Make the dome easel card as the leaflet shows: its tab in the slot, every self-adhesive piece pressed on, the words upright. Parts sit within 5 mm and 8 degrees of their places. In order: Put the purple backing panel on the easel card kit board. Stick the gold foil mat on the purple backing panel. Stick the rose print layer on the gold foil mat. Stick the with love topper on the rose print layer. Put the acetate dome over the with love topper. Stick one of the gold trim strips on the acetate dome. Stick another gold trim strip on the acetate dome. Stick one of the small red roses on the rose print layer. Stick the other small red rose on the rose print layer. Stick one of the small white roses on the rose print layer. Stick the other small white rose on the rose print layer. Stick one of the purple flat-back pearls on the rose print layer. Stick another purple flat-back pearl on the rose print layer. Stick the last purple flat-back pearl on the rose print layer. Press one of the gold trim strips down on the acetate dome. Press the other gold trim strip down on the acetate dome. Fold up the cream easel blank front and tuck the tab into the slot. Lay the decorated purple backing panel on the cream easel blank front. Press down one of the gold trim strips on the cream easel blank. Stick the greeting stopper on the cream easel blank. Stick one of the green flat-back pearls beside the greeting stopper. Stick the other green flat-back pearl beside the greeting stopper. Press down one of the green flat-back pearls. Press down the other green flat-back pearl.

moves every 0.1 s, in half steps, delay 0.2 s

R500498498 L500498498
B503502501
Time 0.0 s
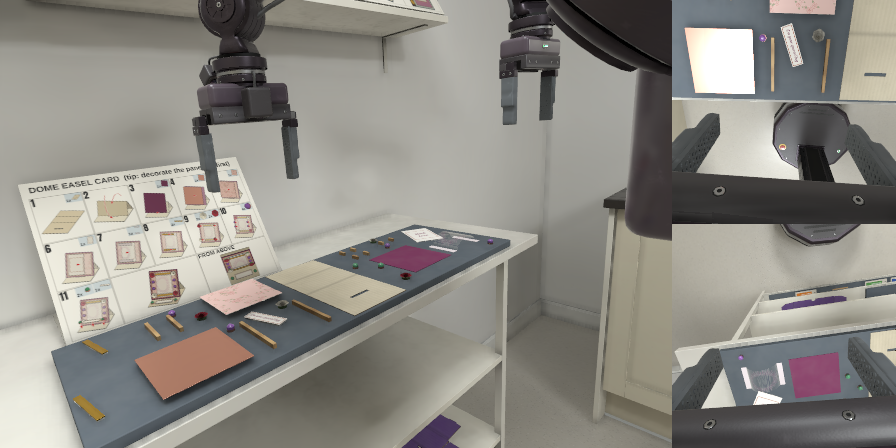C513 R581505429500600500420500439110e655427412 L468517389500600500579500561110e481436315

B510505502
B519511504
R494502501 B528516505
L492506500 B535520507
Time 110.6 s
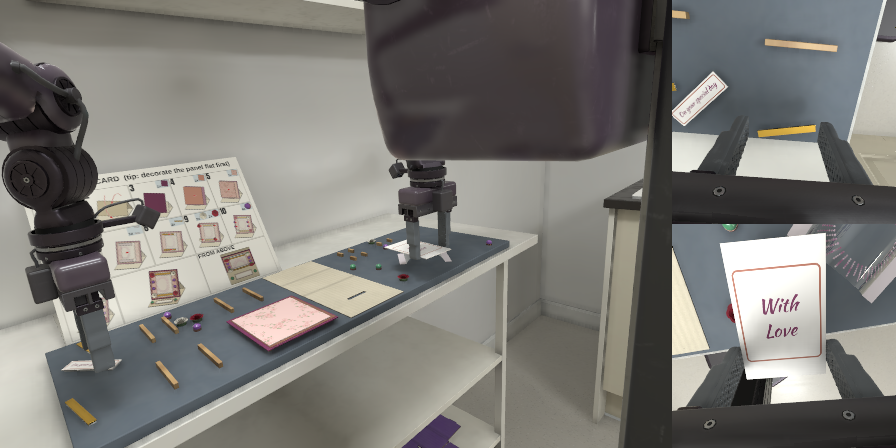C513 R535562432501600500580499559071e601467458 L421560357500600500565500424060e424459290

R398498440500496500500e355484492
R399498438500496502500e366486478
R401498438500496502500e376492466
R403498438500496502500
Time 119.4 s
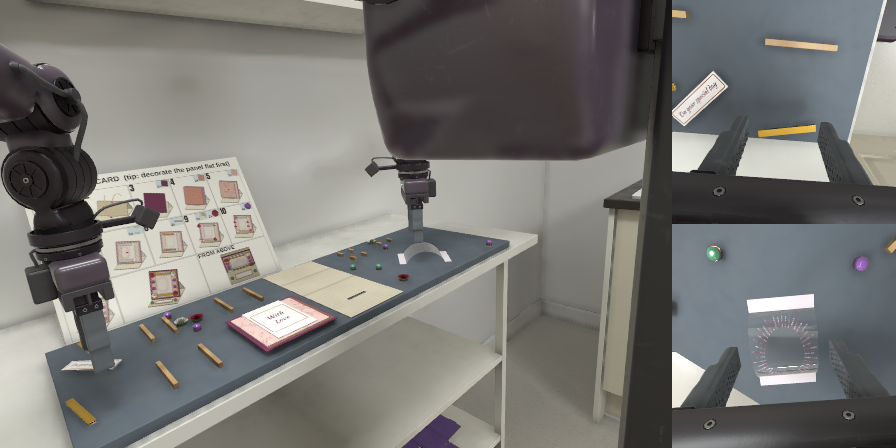C513 R537563463500600500507500600078e602458458 L421560357500600500565500424060e424459290

R508544500
R500528500e493518503
R498512498e500518500
Re500510500
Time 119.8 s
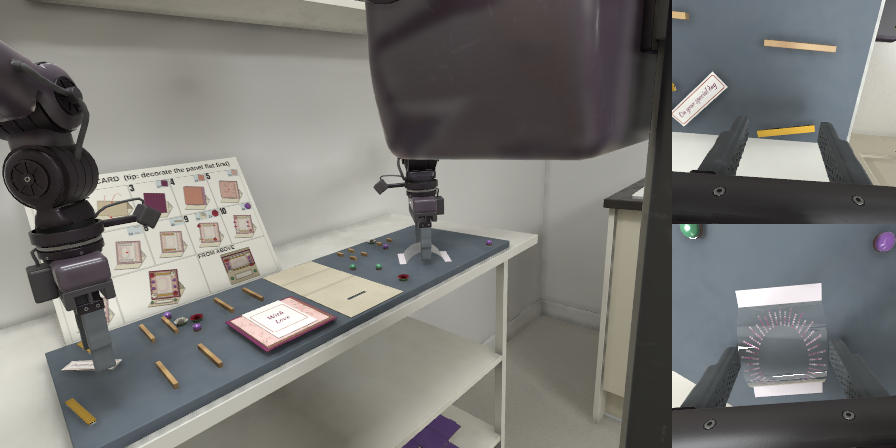C513 R540573462500600500507500600078e603462458 L421560357500600500565500424060e424459290

hold
hold
R502498500500500500497
hold
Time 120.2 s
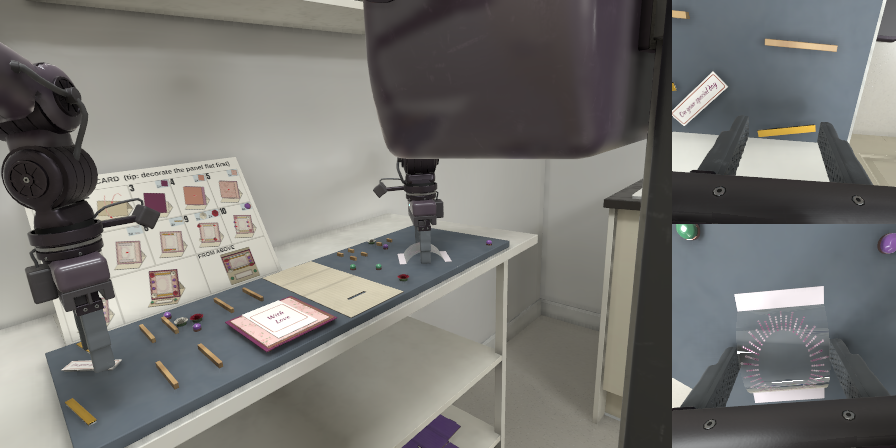C513 R540574462500600500507500600078e603465458 L421560357500600500565500424060e424459290

hold
hold
R502500498500500500496
R503500497500500500497
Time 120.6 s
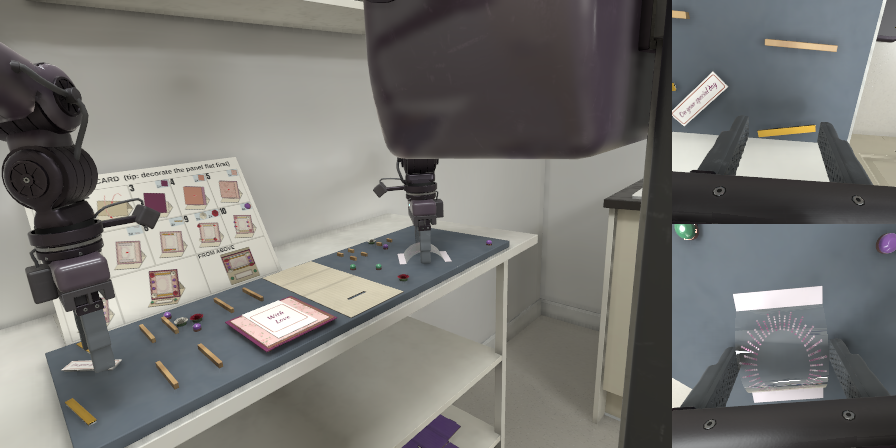C513 R540574463500600500507500600077e603465458 L421560357500600500565500424060e424459290

hold
R500498498500500502497
hold
R500498498502500500497
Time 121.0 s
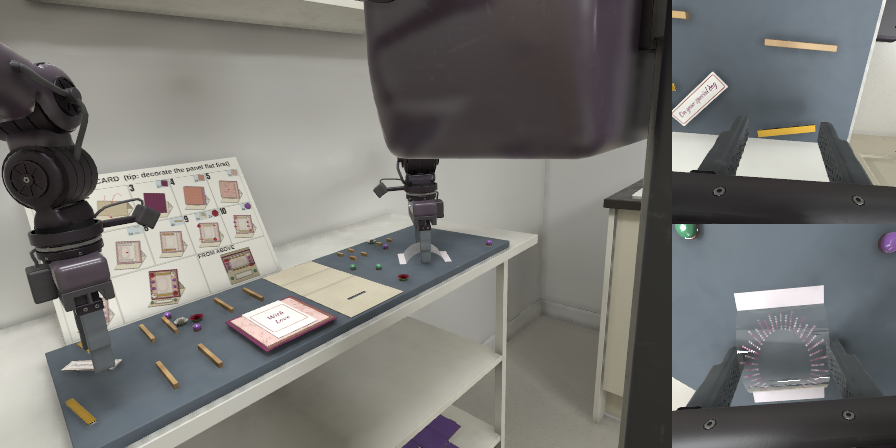C513 R540574462500600500507500600070e603465458 L421560357500600500565500424060e424459290

hold
R502498498500500500500
R502498498500500500497
hold
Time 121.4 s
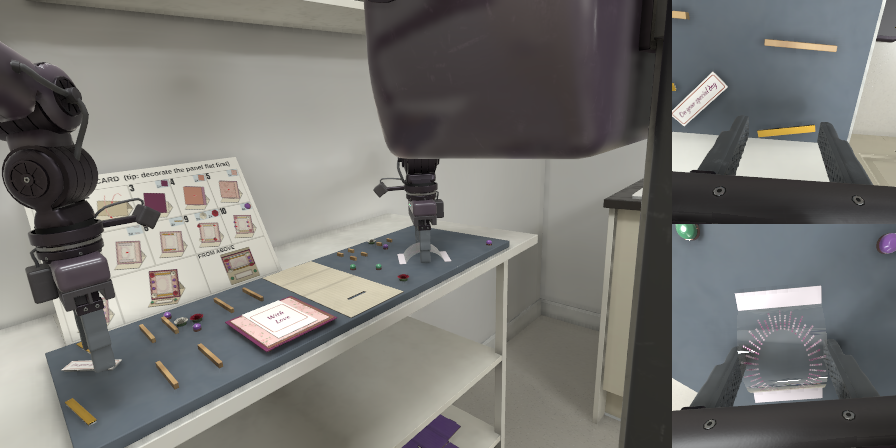C513 R540574462500600500507500600068e603465458 L421560357500600500565500424060e424459290

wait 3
R502500500
hold
hold
R502474500
R497448497
R472444476500508500500
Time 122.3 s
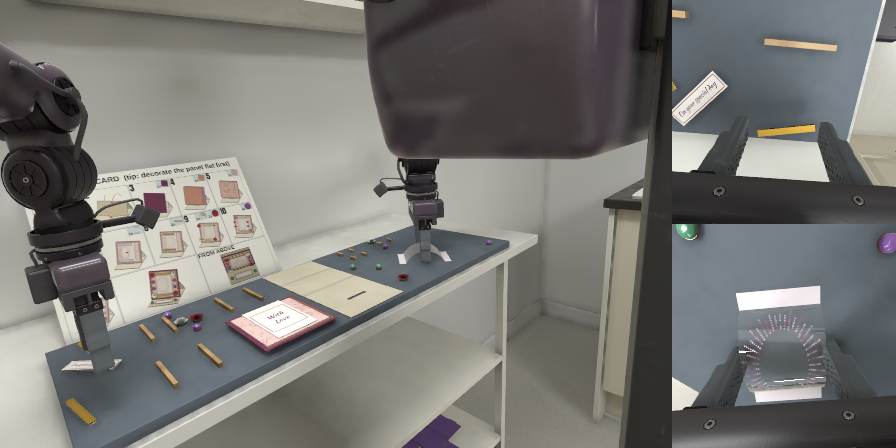C513 R540574462500600500507500600066e603465458 L421560357500600500565500424060e424459290

R447456450500518500500
R424474433500524500500e423492518 Le499502506
R413492426498526500500e400498518
R410498424500526500497
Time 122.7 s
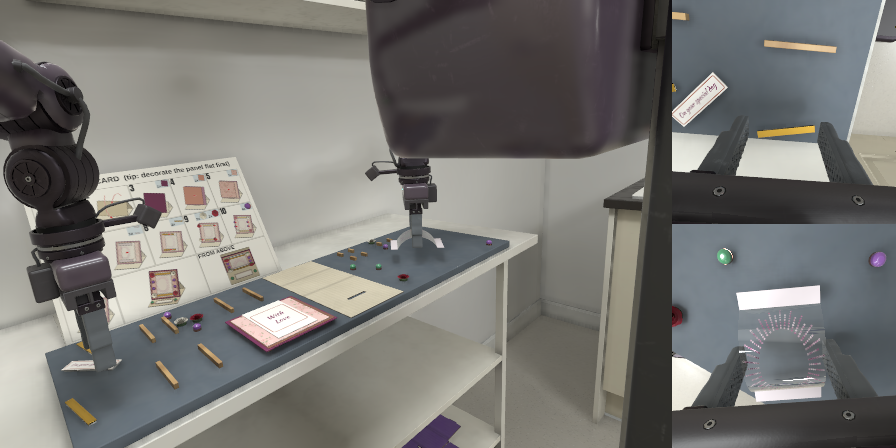C513 R534563457500600500514500599066e601462459 L421560357500600500565500424060e424459290

R410500424500528500508
R412500424500528500500
R414498423500528500500
R412498422500528502500
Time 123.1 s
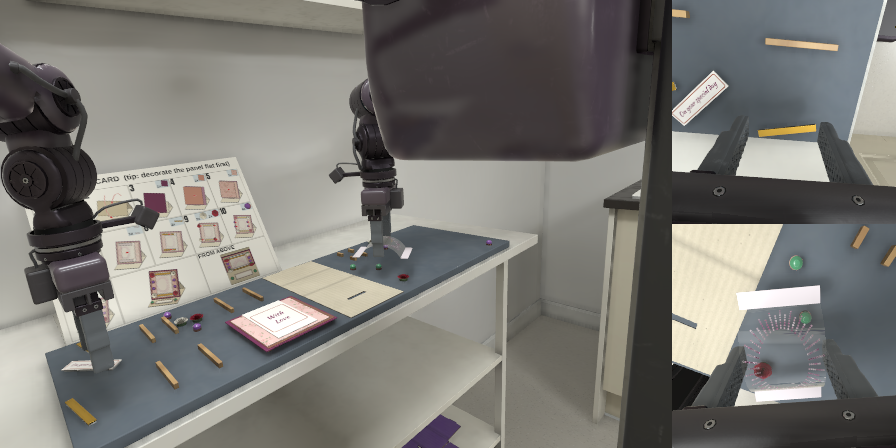C513 R514562441500600500534500594066e578463461 L421560357500600500565500424060e424459290

R410498424500528502500e394508467
R411498426500528500500e387492454
R411498426500528500500e395496447 Le496498507
R412500424500528502500e403508438
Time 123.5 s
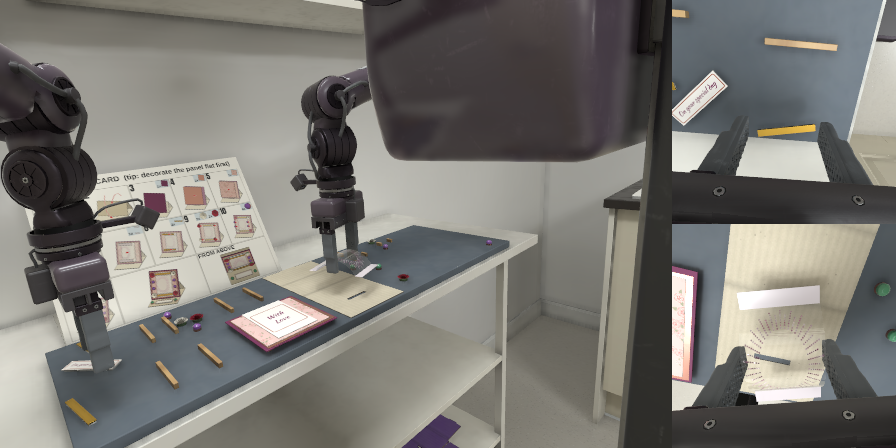C513 R493562424500600500553500585065e554466456 L421560357500600500565500424060e424460290

R418500425500526502500e408498431
R428496436500522502500e420484432
R445498452500518502500e441484442
R471496473
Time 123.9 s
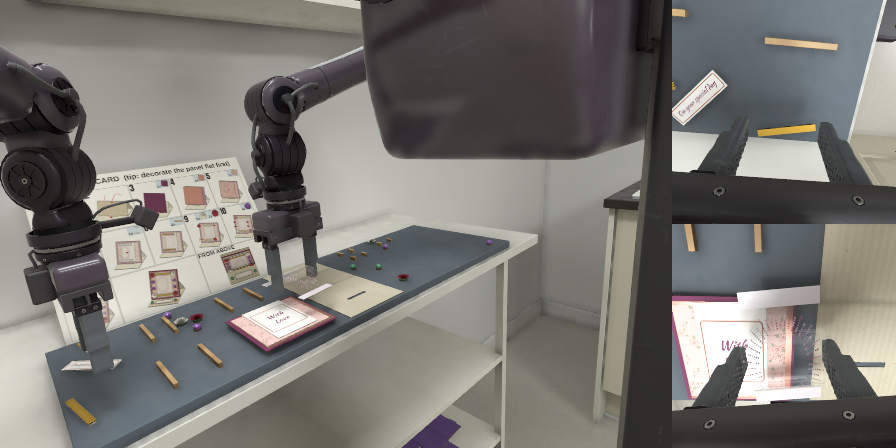C513 R473562407501600500570500571065e532465443 L421560357500600500565500424060e424459290

hold
hold
hold
hold
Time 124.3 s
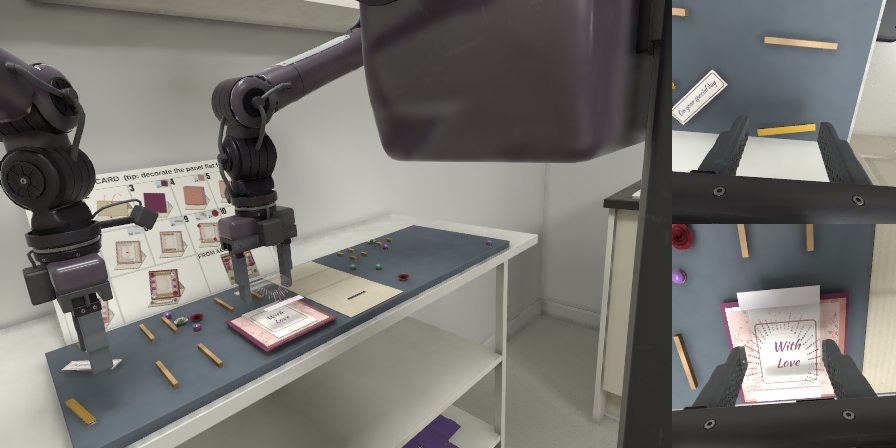C513 R465562400500600500576500565065e524463435 L421560357500600500565500424060e424459290

R502500498
R508506491
R520518482
R525530479
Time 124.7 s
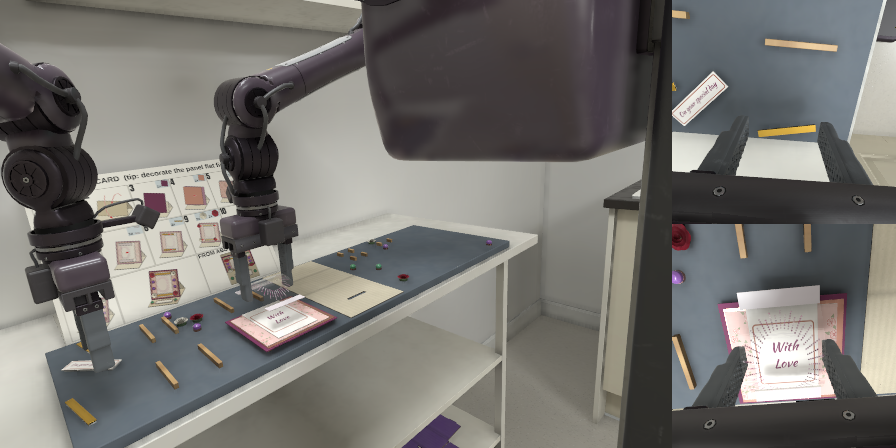C513 R465562400500600500575500566065e524463435 L421560357500600500565500424060e424459290

R520536484502502500500
R512532490
R507524495500500500500
R502512498
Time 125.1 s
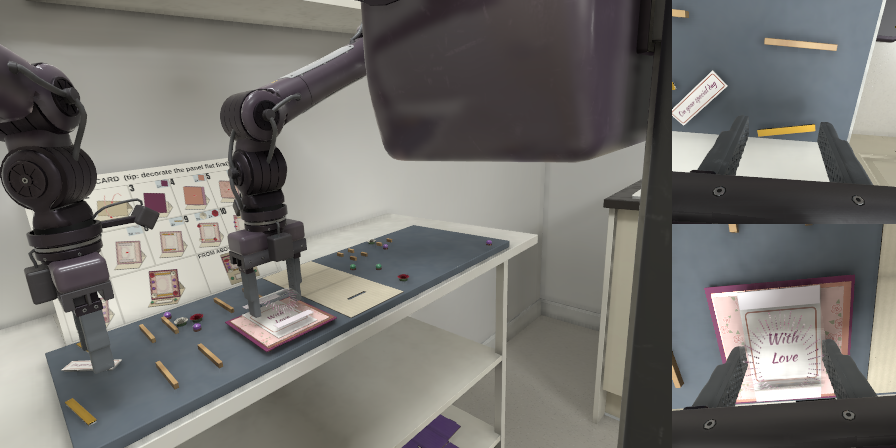C513 R469568397500600500576500565065e524467435 L421560357500600500565500424060e424459290

hold
R502502498500500500513
R502498498
hold
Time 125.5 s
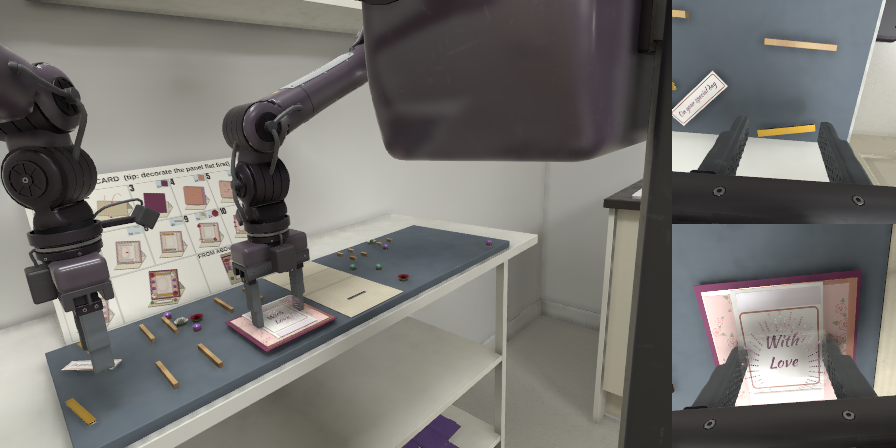C513 R469571396500600500576500565065e523469434 L421560357500600500565500424060e424459290

hold
hold
R504498501
hold
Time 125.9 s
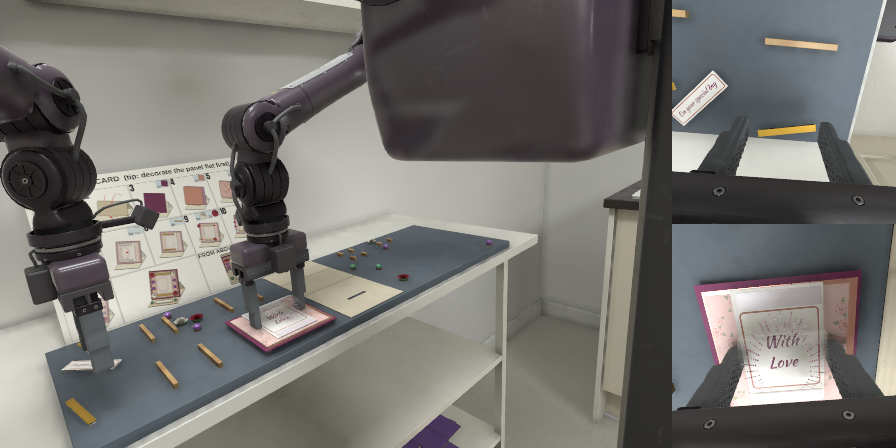C513 R469571396500600500576500565079e523469434 L421560357500600500565500424060e424459290

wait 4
R504498501
hold
hold
hold
R504468499 L493502486500488500518
R506442501 L483506472500478500500
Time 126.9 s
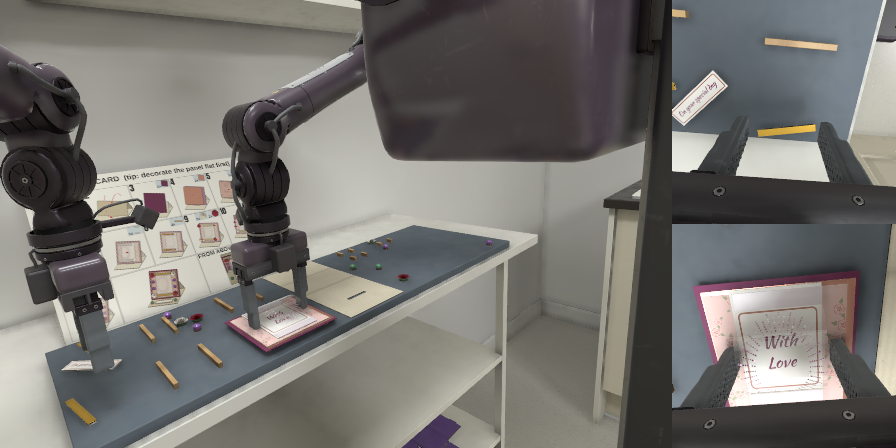C513 R469571396500600500576500565078e524469434 L421560357500600500565500424060e424459290

R519450508 L480506467500474500500
R537470520 L482506470500476500500
R561486540e545484546 L491504484500486500500
R584496555e567484561
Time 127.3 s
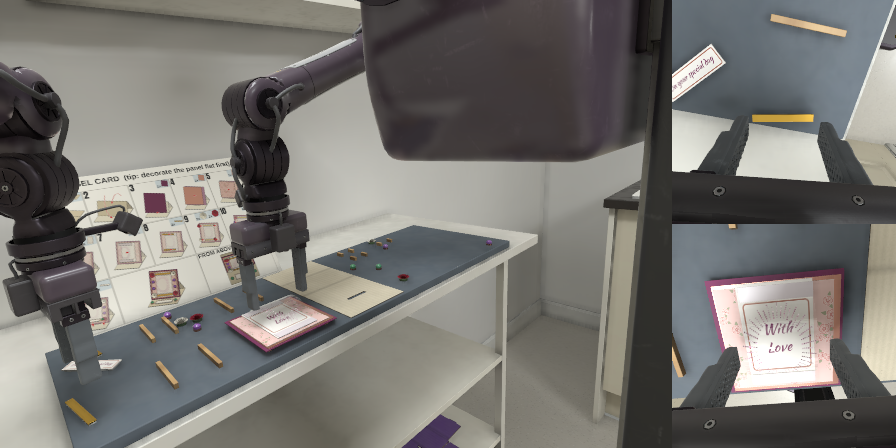C513 R471563397500600500576500565078e526464437 L417562352500600500575500434060e426461286

R595500561e577486559
R596500559 L504496501
R594498557
R592498556
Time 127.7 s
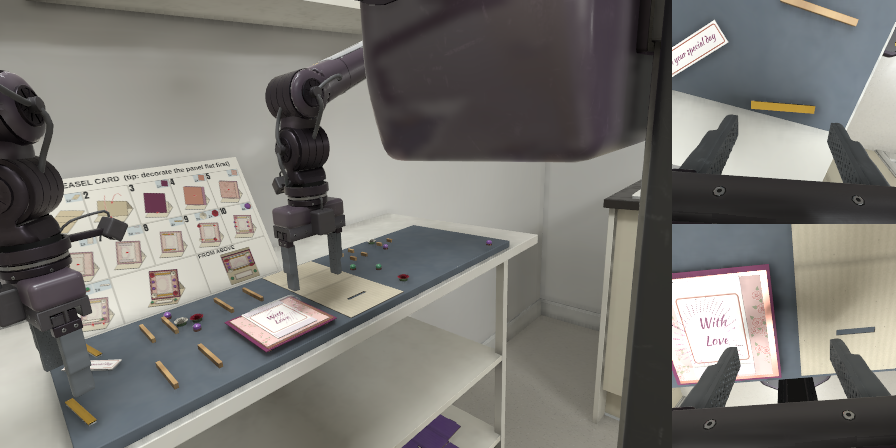C513 R487561408500600500576500565078e540461449 L416562350500600500579500439078e426461284

R594500559
R592500558
R577500549e587488516
R558500535
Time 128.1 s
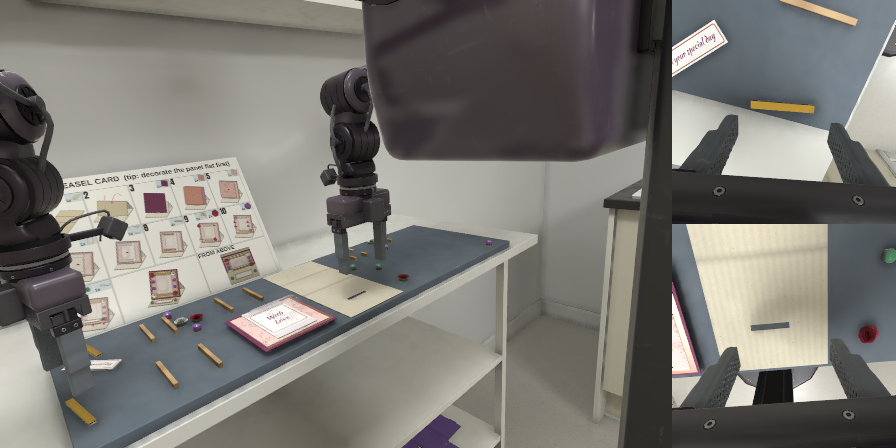C513 R507561421500600500576500565078e562459459 L416562350500600500579500439078e426461284

R531498519500500500500
hold
hold
hold
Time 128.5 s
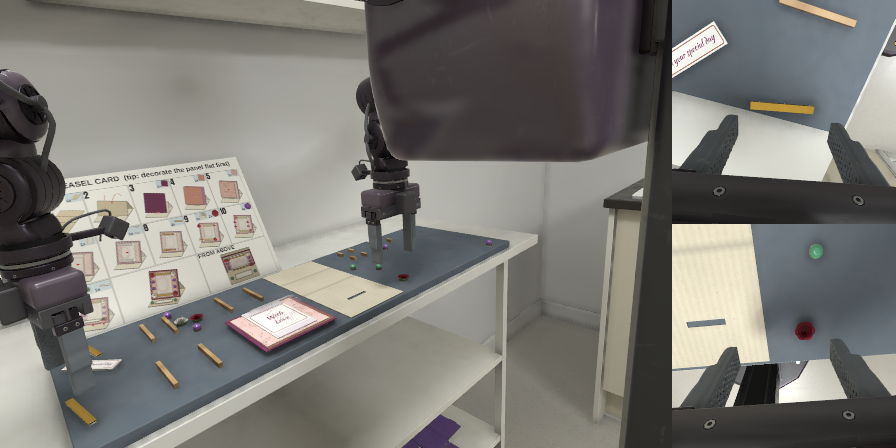C513 R520561429500600500576500565078e577457461 L416562350500600500579500439078e426461284

hold
hold
hold
R504500499 L506496501
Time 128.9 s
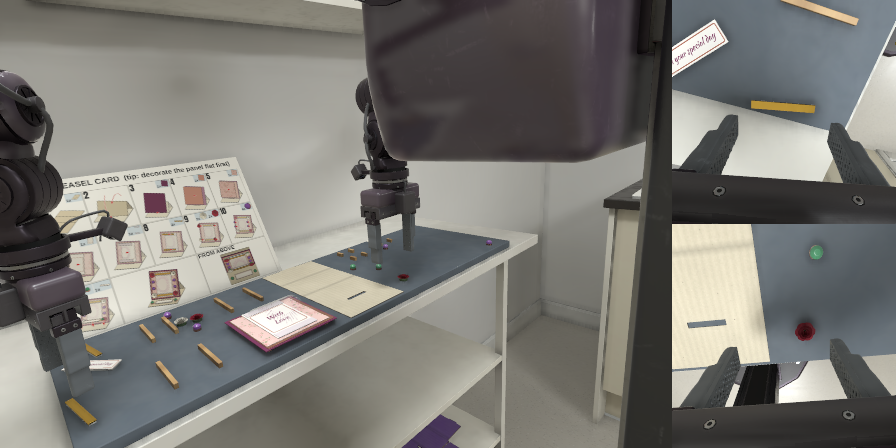C513 R520561429500600500576500565078e577457461 L416562350500600500579500439078e426461284

hold
L504498501
hold
hold
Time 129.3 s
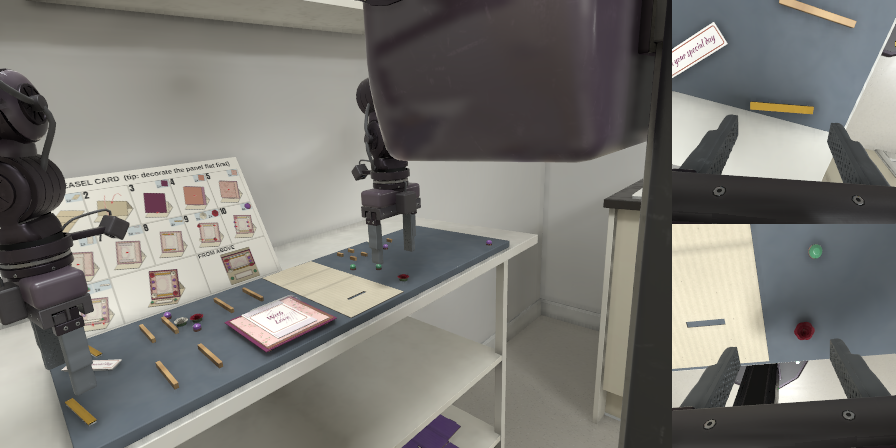C513 R520561429500600500576500565078e577457461 L416562350500600500579500439078e426461284

L502520500
L502542500
L502552500
L502548500500500502500
L502530500
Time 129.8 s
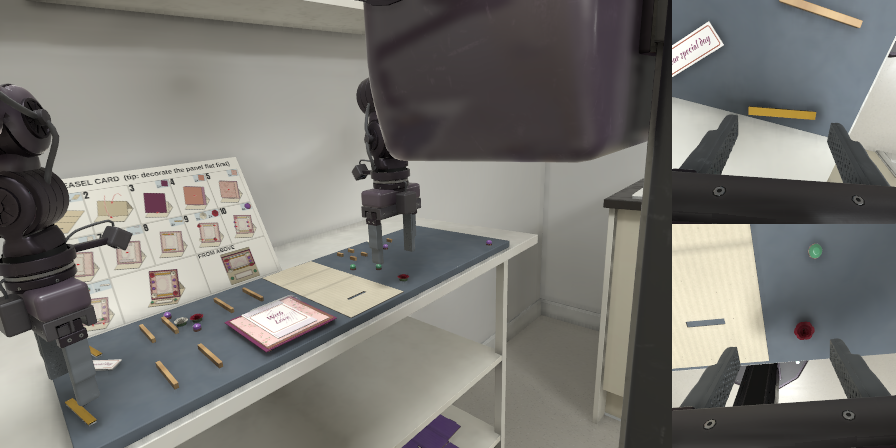C513 R520561429500600500576500565078e577457461 L416567351500600500579500439078e426462286

L502510500500500500488
L502500498
hold
hold
